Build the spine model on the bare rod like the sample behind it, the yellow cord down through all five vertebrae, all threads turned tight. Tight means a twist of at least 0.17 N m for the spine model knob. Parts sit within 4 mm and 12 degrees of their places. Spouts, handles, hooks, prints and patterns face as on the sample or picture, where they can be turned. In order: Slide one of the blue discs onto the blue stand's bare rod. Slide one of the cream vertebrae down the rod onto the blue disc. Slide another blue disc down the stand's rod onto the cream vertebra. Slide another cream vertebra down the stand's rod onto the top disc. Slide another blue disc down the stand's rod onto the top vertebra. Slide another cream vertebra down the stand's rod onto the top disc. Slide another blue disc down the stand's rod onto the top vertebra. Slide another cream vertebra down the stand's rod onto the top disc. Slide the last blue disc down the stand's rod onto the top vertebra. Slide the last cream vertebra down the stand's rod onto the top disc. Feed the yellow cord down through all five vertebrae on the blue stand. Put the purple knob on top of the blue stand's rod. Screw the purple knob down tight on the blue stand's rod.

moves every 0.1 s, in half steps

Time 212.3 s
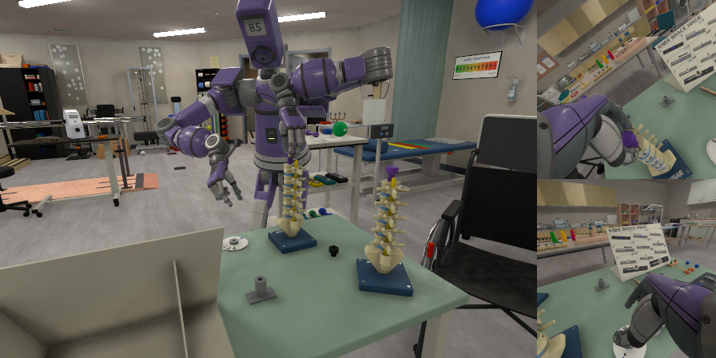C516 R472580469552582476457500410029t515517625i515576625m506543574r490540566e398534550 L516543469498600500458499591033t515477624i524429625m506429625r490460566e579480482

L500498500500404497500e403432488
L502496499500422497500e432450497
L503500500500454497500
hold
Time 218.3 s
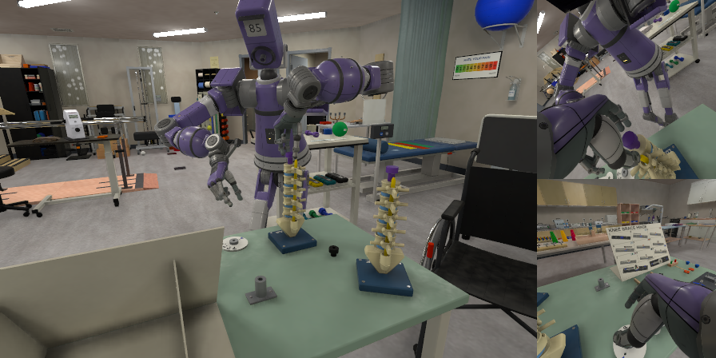C516 R472580469552582475457500410029t515517625i515576625m506543574r490540566e398534550 L516542469500600500539500408044t516483624i523423625m506423625r490460565e584490482

Lt499500500
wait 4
L500492500
L500474500
L502458499500496500500
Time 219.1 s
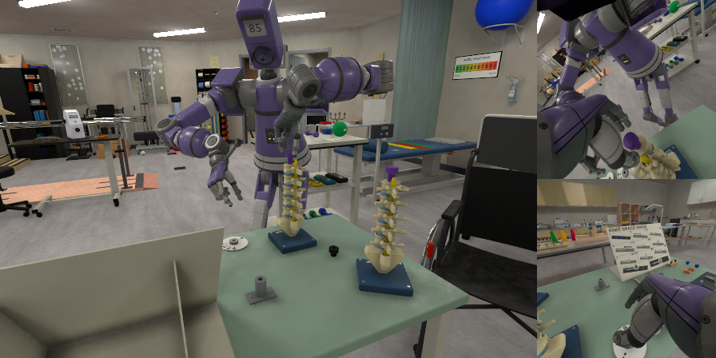C516 R472580469552582475457500410029t515517625i515576625m506543574r490540566e398534550 L516540469500600500539500408044t515483624i523423625m506423625r490460566e584489482

L504450499500488500500
L516450494500480500500e520478514
L536460487500472500500
L555474482500466500500
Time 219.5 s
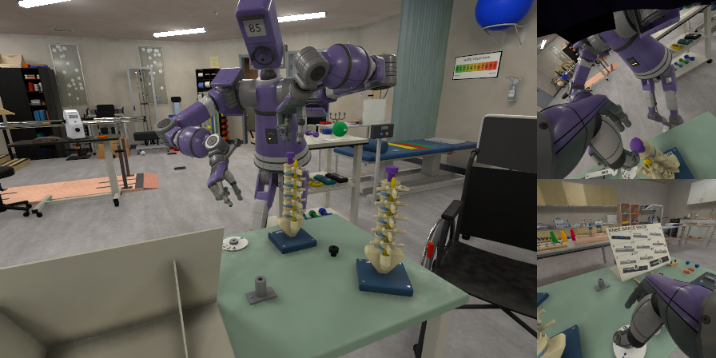C516 R472580469552582475457500410029t515517625i515576625m506543574r490540566e398534550 L520530467500600500551500414044t515483624i523423625m506423625r490460566e589485485

L567486477500464500500
L569492476500464500500
L569496476500462500500
L566500475500464500500
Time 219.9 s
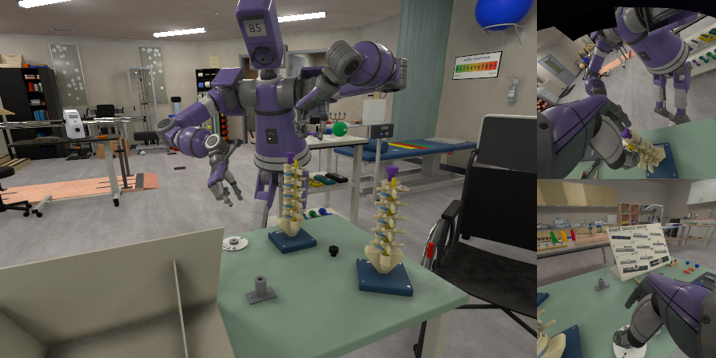C516 R472580469552582475457500410029t515517625i515576625m506543574r490540566e398534550 L534528462500600500572500430044t515483624i523423625m506423625r490460566e600488493

L566502475500466500500e540506537
L557502480500470500500
L544500484500476500500
L528502489502484499500
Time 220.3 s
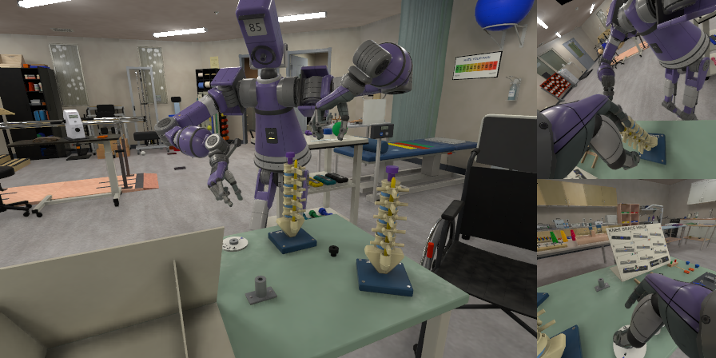C516 R472580469552582476457500410029t515517625i515576625m506543574r490540566e398534550 L546529458499600500585500448044t515483624i523423625m506423625r490460566e607489500

hold
hold
hold
hold
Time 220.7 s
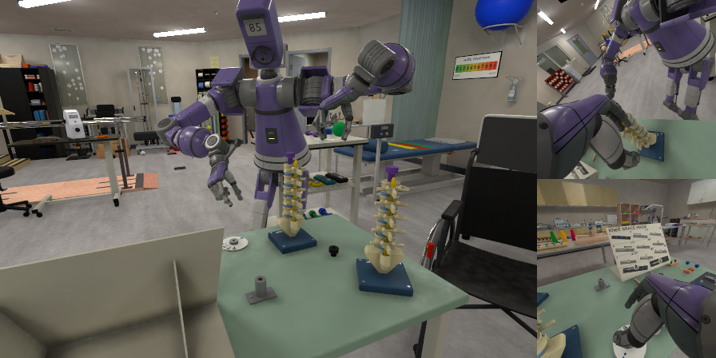C516 R472580469552582475457500410029t515517625i515576625m506543574r490540566e398534550 L547529458500600500587500450044t515483624i523423625m506423625r490460566e608490501

hold
hold
hold
hold
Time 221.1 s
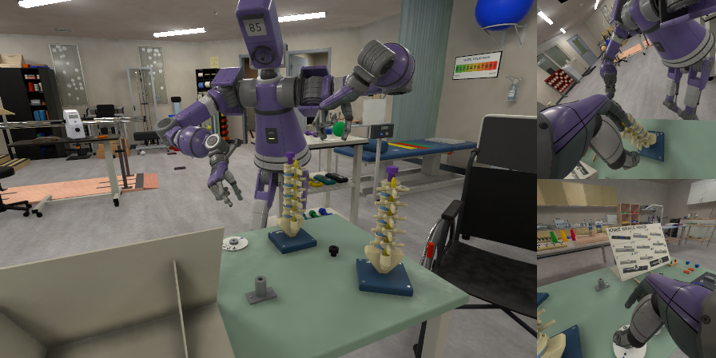C516 R472580469552582475457500410029t515517625i515576625m506543574r490540566e398534550 L547529458500600500587500450044t515483624i523423625m506423625r490460566e608490501

hold
hold
hold
hold
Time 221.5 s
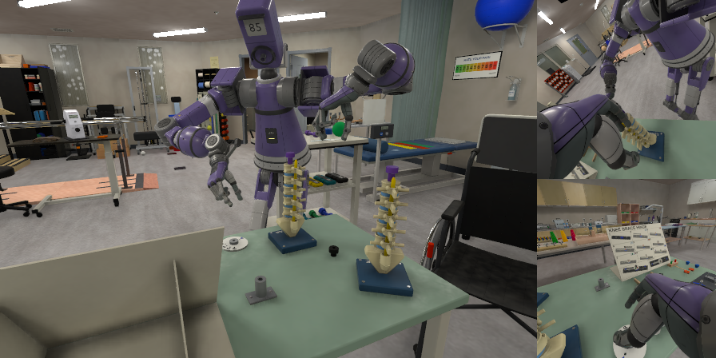C516 R472580469552582475457500410029t515517625i515576625m506543574r490540566e398534550 L547529458500600500587500450044t515483624i523423625m506423625r490460566e608490501

done
